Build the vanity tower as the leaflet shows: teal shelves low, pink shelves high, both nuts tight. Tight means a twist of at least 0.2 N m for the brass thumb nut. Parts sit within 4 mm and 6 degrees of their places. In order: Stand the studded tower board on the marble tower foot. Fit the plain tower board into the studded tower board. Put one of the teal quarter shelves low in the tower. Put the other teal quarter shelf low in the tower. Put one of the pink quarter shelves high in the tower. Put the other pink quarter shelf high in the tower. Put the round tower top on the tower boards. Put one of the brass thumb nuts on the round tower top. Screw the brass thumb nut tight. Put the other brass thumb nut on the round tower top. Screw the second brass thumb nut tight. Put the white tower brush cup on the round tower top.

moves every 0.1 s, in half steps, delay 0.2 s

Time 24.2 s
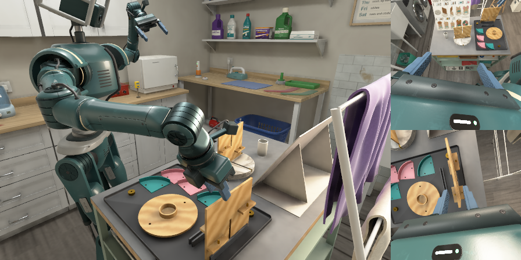C522 R516589363532589532571500430034e429539375 L451502567559563450424525441110e398529633

hold
hold
R500506502
R503512505
R506520509
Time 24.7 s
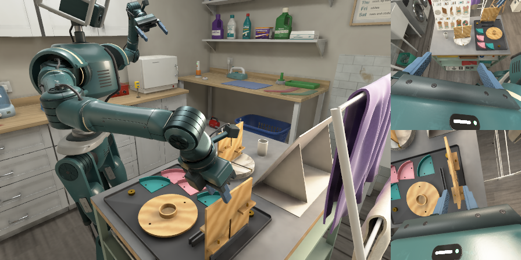C522 R516590363532589532571499430034e430539376 L451502567559563450424525441110e398529633

R511528512498502500500
R511532514
R511534514
R510528508
R507518505
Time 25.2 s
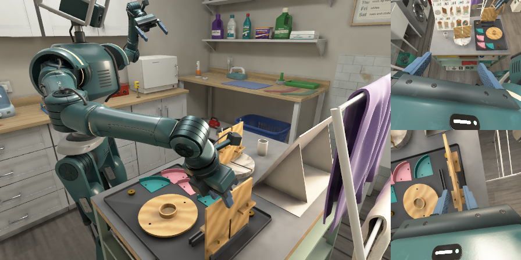C522 R519597366532590531571499429034e431542377 L451502567559563450424525441110e398529633

R503508504
R500502502
hold
R500500500500500500466
hold
hold
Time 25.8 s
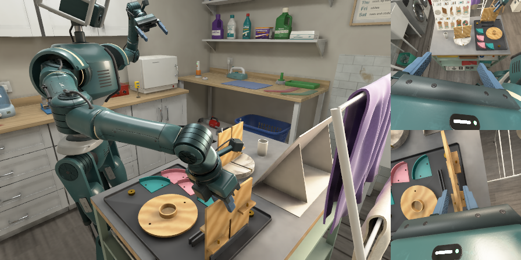C522 R520600367532590531571499429033e432543378 L451502567559563450424525441110e398529633

hold
hold
hold
hold
hold
